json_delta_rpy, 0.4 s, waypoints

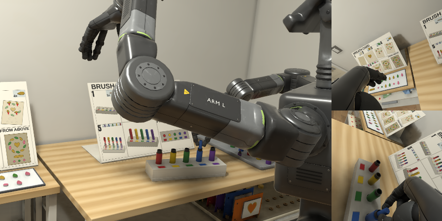R 433 -125 112, 4 2 -100, 87 49 4, 1, tips 15 36 124, 16 57 125, 7 45 63, -10 42 56, -22 42 51. L 499 282 418, 0 0 -100, -100 0 0, 96, tips 15 12 123, 21 -106 124, 4 -106 125, -13 -107 122, -28 -104 102. Base. Camera -176 999 543, 55 -80 -25, -81 -58 8

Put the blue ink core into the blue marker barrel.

{"right": {"position": {"x": 0.3, "y": 0.2, "z": -6.3}, "grip": 0.00, "thumb": {"thumb_x": 1.4, "thumb_y": 12.4, "thumb_z": -4.3}, "index": {"index_x": 1.9, "index_y": -12.0, "index_z": -4.5}, "middle": {"middle_x": 0.0, "middle_y": 0.0, "middle_z": -0.2}, "ring": {"ring_x": -0.2, "ring_y": -0.7, "ring_z": 0.1}, "little": {"little_x": 0.7, "little_y": -0.7, "little_z": 0.7}}, "left": {"position": {"x": -0.1, "y": 0.0, "z": 0.0}}, "base": {"forward": 0.1, "left": 0.0, "turn_left": 0.0}}
